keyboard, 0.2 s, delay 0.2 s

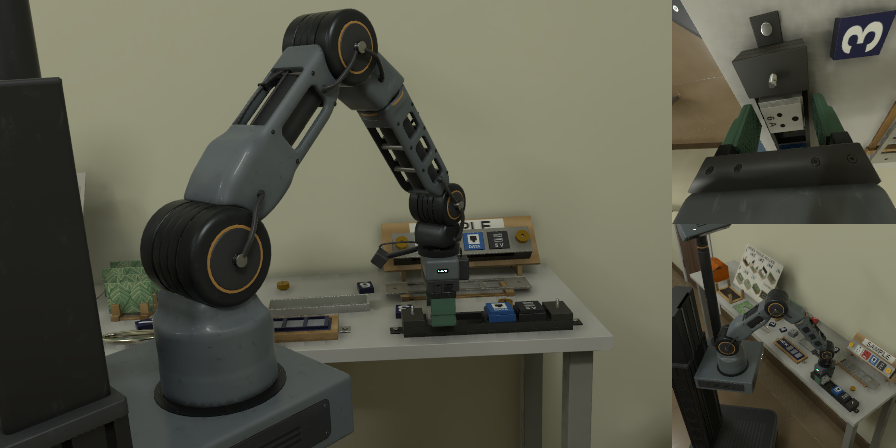R 152 424 1066, 0 100 0, 3 0 100, 64. Base. Camera 458, -2 24 97, 100 6 0

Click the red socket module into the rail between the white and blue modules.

> a18 r26 w14 i3 q1 l1
